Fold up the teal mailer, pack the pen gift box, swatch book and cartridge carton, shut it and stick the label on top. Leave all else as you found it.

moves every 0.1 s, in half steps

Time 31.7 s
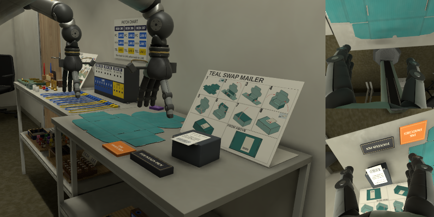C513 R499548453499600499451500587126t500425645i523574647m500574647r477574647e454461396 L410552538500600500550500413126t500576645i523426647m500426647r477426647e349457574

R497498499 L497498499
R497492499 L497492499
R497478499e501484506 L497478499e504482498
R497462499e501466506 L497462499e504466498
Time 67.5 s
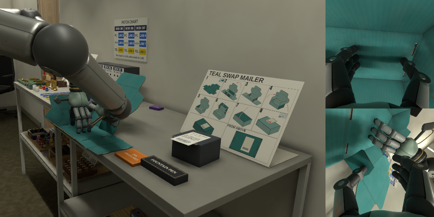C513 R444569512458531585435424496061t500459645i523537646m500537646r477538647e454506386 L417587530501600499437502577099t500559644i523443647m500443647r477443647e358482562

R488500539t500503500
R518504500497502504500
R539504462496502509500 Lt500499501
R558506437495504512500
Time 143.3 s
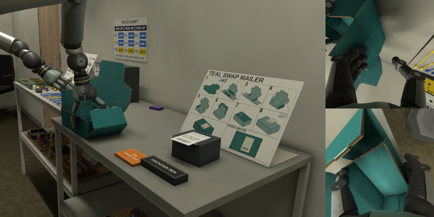C513 R433578516518598504404519480126t500417641i523565649m500564649r477573646e440463456 L401560566578563496472540587059t500539645i523463646m500463646r477463646e277487584

L555482475
L552494470
L546510463503498501500
L542526463504498503500i500494501
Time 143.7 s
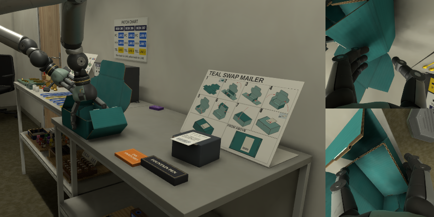C513 R433578516518598504404518480126t500417641i523565649m500564649r477573646e440463456 L412559561578563497471540587059t500539645i523467646m500463646r477463646e289486586

L539538467504496503500t500498500i500498501m500502500r500501500
L532546475504494504500i500500501m500501500
L524554481505494506500t500492499i500504500m500504500r500504500
L520556495507492505500t500482496i500510499m500509499r500509499
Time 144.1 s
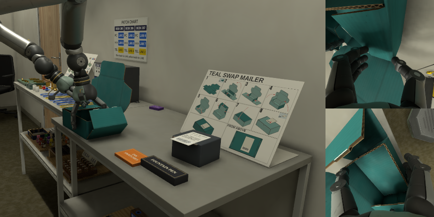C513 R434578516518598504404519480126t500416640i523565649m500564649r477572647e440463456 L419568556576565502467536587056t500538645i523466646m500464646r477464646e302489587

Rt500523509 L515558499510490506500t500477494i500513498m500512498r500512498
L496546487521480512500t500483497i500510499m500507499r500507499e563510495
L472530471530470516500t500486498i500511499m500505500r500505500
Rt500525509m500499500r500494502 L474516470528470520500t500487498i500510499m500505500r500505500
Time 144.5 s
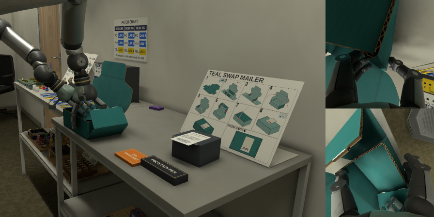C513 R434579516518598504404519480126t500415640i523565649m500564649r477571647e440464456 L417577555569569522452521585037t500528643i523473646m500474645r477474645e315492585

Ri500499500 L482508482518476522500t500487497i500510498m500506499r500506499
Rt500526509r500493502 L488506495507482523500t500485496i500510498m500506499r500507499
L487508497500486527500t500484496i500510498m500506499r500506499
Rt500525509r500493502 L490512498493490530500t500485495i500510498m500506499r500506499
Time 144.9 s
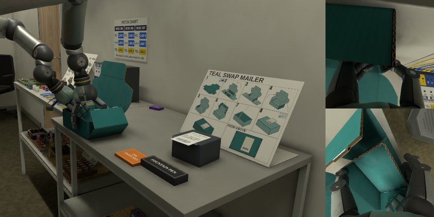C513 R434579515518598504404519479126t500416640i523564649m500563649r477571647e440463456 L414579554552577536438506578023t500521642i523479645m500480644r477481644e331492580

L493514499487492531500t500488497r500504500
L495516498480494532500t500494500i500505500m500502501r500502501e526486489
Rt500523509i500501500m500501500r500494502 L498518496479498533500t500499501m500499501r500499501
L502518495479500530500t500502502i500501501m500498502r500498502
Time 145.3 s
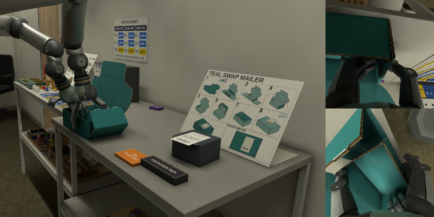C513 R434579515518598504404519479126t500416640i523564649m500563649r477571647e440463456 L412582554532591527434500575016t500517643i523483645m500483645r477484645e338489577

L503518496479500526500t500499500i500504499r500499500
L508514494486500516500t500488496i500508498m500505499r500504499
Rt500524509 L511508490493500508500t500480491i500512496m500509497r500509497
Rm500499500 L504504494493502499500
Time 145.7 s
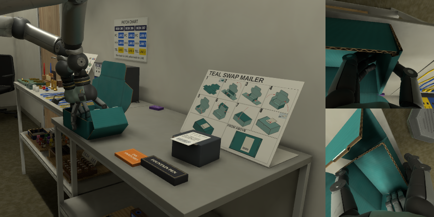C513 R434579515518598504404519480126t500415640i523565649m500564649r477571647e440463456 L412585553519597518434499575015t500518643i523487645m500486645r477486644e341490575

Rt500525509 L498504501490504494500t500477489i500510497m500509497r500509497
Rr500493502 L494502505488504490500t500479490i500509497m500507498r500507498
L494502505488504490500t500482492i500509497m500507498r500507498
L491502509489504492500t500482492i500511496m500509497r500509497
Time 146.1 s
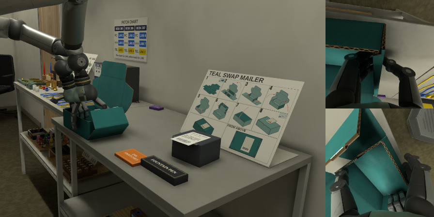C513 R434579515518598504404519480126t500415640i523565649m500563649r477571647e440463456 L412585554525596510436509576004t500511641i523490644m500489644r477489644e333492579

Rr500494502 L489502510491504491500i500512495m500510496r500511496
Rt500524509 L489504510491504491500t500482491i500514494m500512495r500513495
L489504510492504493500t500482491i500515494m500514495
Rm500501500 L490504512494502496500
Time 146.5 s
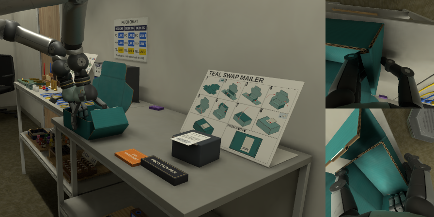C513 R434579515518598504404519480126t500415640i523565649m500563649r477571647e440463456 L411585555532595502440519578003t500509641i523488645m500488645r477488645e325493582

L489504510i500516493m500515493r500515493
L489504510
hold
Lt500484492i500517493r500516493
hold
Rt500525509m500499500
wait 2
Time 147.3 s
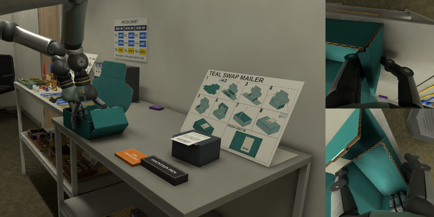C513 R434579516518598504404519480126t500415640i523565649m500564649r477571647e440463456 L411585555533595500440521577003t500509642i523488646m500488645r477488645e323494583

Rt500524509 L490506507503500496500t500485492m500516492r500517492
L489510505504500494500
Rm500501500 L491512504504500491500
L490514503504500491500
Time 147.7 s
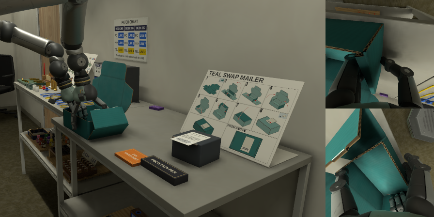C513 R434579516518598504404519480126t500415640i523565649m500563649r477571647e440464456 L411585555537593501441522578003t500509642i523488645m500488645r477488645e320495584

L492516502504502491500
L492518502505502493500
L492520502t500485493i500515495m500516492
Lt500480488i500514495m500511495r500511495
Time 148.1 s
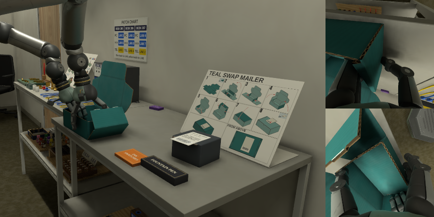C513 R434579516518598504404519480126t500415640i523565649m500564649r477571647e440464456 L411585555542591503443524579003t500509642i523489645m500489645r477489645e317496584

hold
hold
R491500491t500533511i500495501m500494501r500489503
R488478490496500515500t500546511i500488502m500487502r500482504
R488454495498500510500t500545509i500487502m500487502r500483504
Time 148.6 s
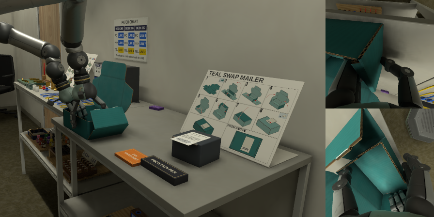C513 R433576515516599503403516480110t500432647i523561650m500560650r477565649e440462455 L411585555542591502443525579003t500508641i523488644m500488645r477488645e317496584

R495434503500500504500t500535503i500489501m500490501r500486502
R501418515504510500500t500521499i500492500m500493500r500488501e488452486
R506430521506516499500t500513497i500494499m500494499r500488500
R504466512t500510496i500494499m500493498r500490499
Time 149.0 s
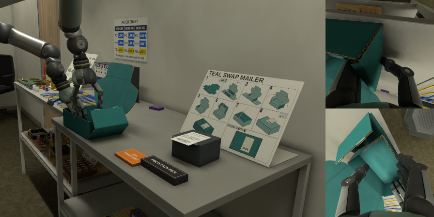C513 R433562517516599505402517486064t500466650i523549651m500548651r477550651e438454452 L411585555542591502443525579003t500508641i523488644m500488645r477488645e317496584

Rt500472495i500514496m500516496r500514496
Rt500475496i500513496m500515496r500513496
Rt500481497i500508497m500510497r500509497 L500500500500500500500
Rt500497497i500497498m500497498r500497498
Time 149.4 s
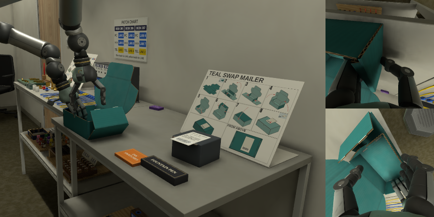C513 R433561518516599505402516487093t500448646i523558647m500559647r477559647e438453451 L411585555542591501443525578003t500508641i523488645m500488645r477488645e317496584

Ri500491500m500491500r500492500
Ri500495500m500496500r500496500 L498500496
Ri500495500m500495500r500495500
Rt500499500i500497500m500496500r500496500
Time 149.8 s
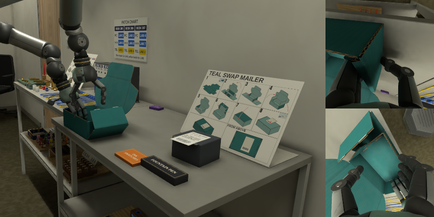C513 R433561518516599505402516486083t500451645i523551647m500552647r477552647e438453451 L411585555542591501443525578003t500509641i523488645m500488645r477488645e317496584

R503496505504514503500i500497500m500496500r500495500
R506490517510530506500t500501500i500497500r500497500
R509488522513540507500t500515500i500490500m500491500r500491500
R509488522513542507500t500500501i500499500m500499500r500499500
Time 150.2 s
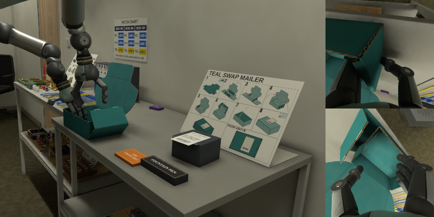C513 R434559521514599507401513506077t500452645i523546647m500547647r477547647e440455451 L411585555542591501443525578003t500509641i523488645m500488645r477488645e317496584

R512492528515552513500t500498500i500502500
R513498536518566518500t500494500
R515504544518574522500e512536505
R510506551515576521500i500501500e504536516
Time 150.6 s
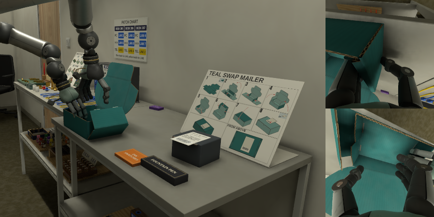C513 R437559530507599514414499551078t500451645i523547647m500547647r477547647e442461450 L411585555542591502443525578003t500509641i523488645m500488645r477488645e317496584

R496508560501560520500
R483510564483534515500
R473514563474516511500
R468516556475506508500
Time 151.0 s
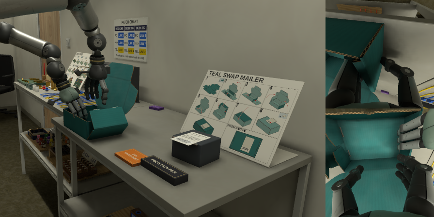C513 R434562543499600504434496575079t500451645i523547647m500547647r477547647e431468468 L411585555542591501443525578003t500509641i523488645m500488645r477488645e317496584

R471516541485502505500e404526586
R479516529495500503500
R486518516
R487520511500500500500
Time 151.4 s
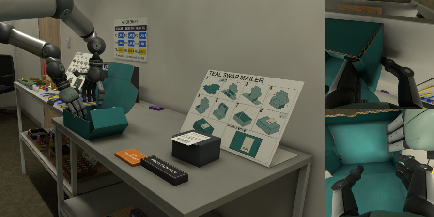C513 R429566551496600497435500576079t500451645i523547647m500547647r477547647e417473481 L411585555542591501443525578003t500509641i523488645m500488645r477488645e317496584

R492514506
hold
hold
R500498496
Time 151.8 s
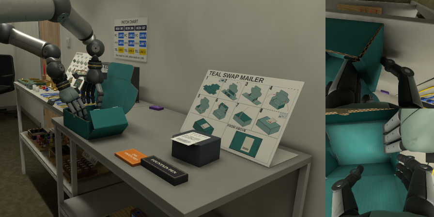C513 R428568552496600496435500576079t500451645i523547647m500547647r477547647e414475482 L411585555542591501443525578003t500509641i523488645m500488645r477488645e317496584

hold
R500500496
R499510494
R499524494500502500500 L497502499
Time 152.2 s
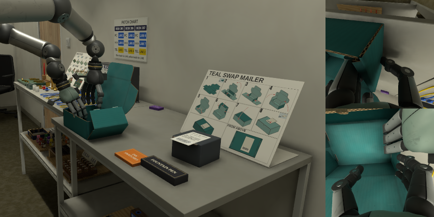C513 R428569552496600496435500576079t500451645i523547647m500547647r477547647e415475482 L411585555542591501443525578003t500509641i523488645m500488645r477488645e317496584

R499528494
R500526491 L497504499t500481489i500515494m500512496r500512495
R503530487
R506534486r500498501 L498506501
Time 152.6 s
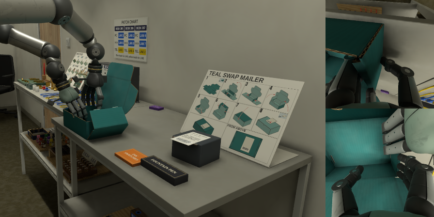C513 R428571552495600500435497576081t500451645i523549646m500549646r477549645e417477481 L411585555542591502443525578003t500509641i523488645m500488645r477487645e317496584

R508538485i500498500m500498500
R507544483m500497501r500497502
R507544483i500496500m500496501r500496502
Ri500495501m500495502r500495503
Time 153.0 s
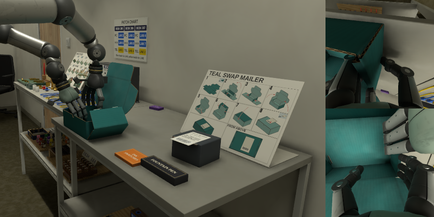C513 R428572552493600503435493575082t500451645i523551646m500551645r477550645e420478479 L411585555542591502443525578003t500509641i523488645m500488646r477487645e317496584

hold
Ri500494501m500494502r500494503
R505540484i500493501m500493502r500493504
R503532487
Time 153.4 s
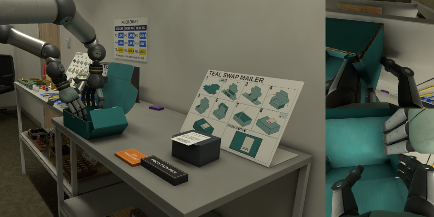C513 R428572552493600503434493575081t500451645i523550646m500550646r477550645e421478479 L411585555542591502443525578003t500509641i523488645m500488646r477487645e317496584

R500520491i500492501m500493502r500493504
R500508491
R502498490i500494501m500494501r500494503
R505496488r500495502
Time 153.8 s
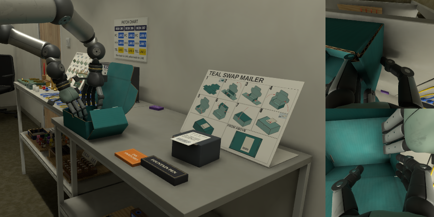C513 R428570553494600499435497576078t500451645i523545647m500547648r477547648e417477481 L411585555542591501443526578003t500509641i523488645m500488646r477487645e317496584

R506500486r500495501
R506508486i500499500m500496500r500495500
R506518486
R506526486i500499500m500496500r500494499
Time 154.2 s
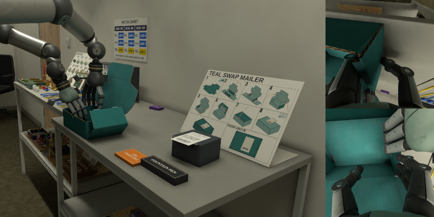C513 R428570552494600499435497576079t500451645i523546647m500547647r477549648e417477481 L411585555542591501443525578003t500509641i523488645m500488646r477487645e317496584

R507532483i500499500m500496500r500493499
R507538483i500499500r500493499
R509542482i500499501r500492499
R509546482r500490499
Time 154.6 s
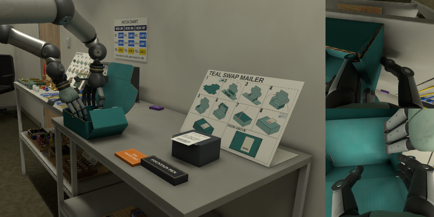C513 R429571552492600501435494575081t500451645i523548646m500550646r477551647e419477480 L411585555542591502443525578003t500509641i523488645m500488646r477487646e317496584

R511550481m500493501
R508550480r500488499
Rm500491502r500487499
R507548483r500486499
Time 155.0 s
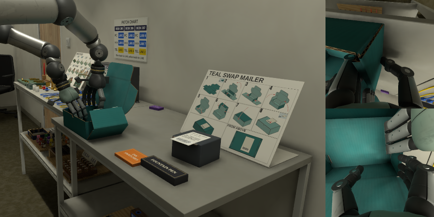C513 R429572551490599503434491575082t500451645i523549645m500551645r477552646e421478479 L411585555542591501443525578003t500509641i523488645m500488646r477487646e317496584

Ri500496503m500490503r500485500
Ri500495503m500489503r500484500 Lt500484492i500513495m500511495r500511496
Rm500488503r500483500 L498504501t500493497i500506498m500505498r500505498
Ri500495503r500482500 L499502498t500501500i500500501m500499500r500499500
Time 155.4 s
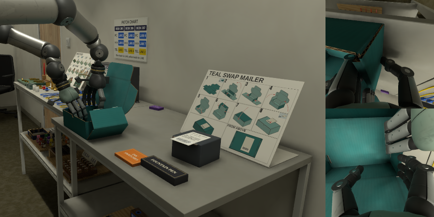C513 R429572552490599503434491575081t500451645i523549646m500550645r477552646e421478479 L411585555542591502443525578004t500509641i523488645m500487646r477487646e317496584

Ri500495503m500488503r500482500 Li500499500
Ri500495503m500487503r500481500
L500502500
Rr500481500
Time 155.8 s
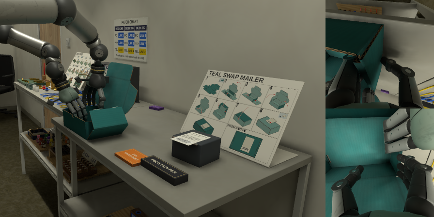C513 R429571552490599503434491575080t500451645i523547647m500549646r477550646e421478478 L411585555542590502443525579007t500511641i523486645m500486646r477485646e317496584

Rr500481499
Rm500488502r500480499
Ri500497502 Lt500500499m500500499r500500499
Rm500488502r500480499 L502498499505502497500t500501499i500499499m500499499r500499499
L502494495511504495500r500498499
Ri500498502r500479499 L502490495514502493500t500502500m500499500
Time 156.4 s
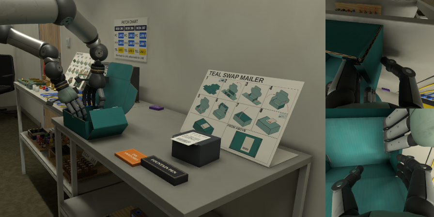C513 R429571552490599504434491574080t500451645i523547647m500548646r477549646e421478478 L411585555544590505445523580009t500511641i523486645m500485645r477484645e317496584

Rm500488502 L502488495513500491500t500509504i500497502m500498501r500498501
Rr500479499 L501488497511498495500t500505503i500498502
Rm500488502r500479499 L501490497508498498500t500500502i500500501m500501500r500501501
Ri500498501 L504492496t500491498i500505499m500505499r500505499
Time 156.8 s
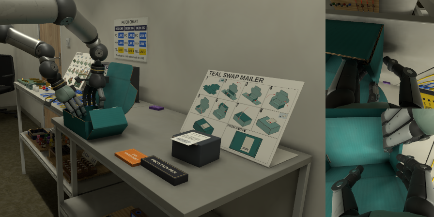C513 R429571552490599504434491575079t500451645i523547647m500548647r477549646e421478478 L410582554548587513445518582015t500517644i523483646m500484646r477483646e317496584

Ri500499501 L507496492t500501501i500502500m500501500r500501500
L505498497t500500502i500504501m500503501r500503501
Rm500488502r500479499 L501500502t500504502i500503501m500503501r500503501
Lt500502501i500504501
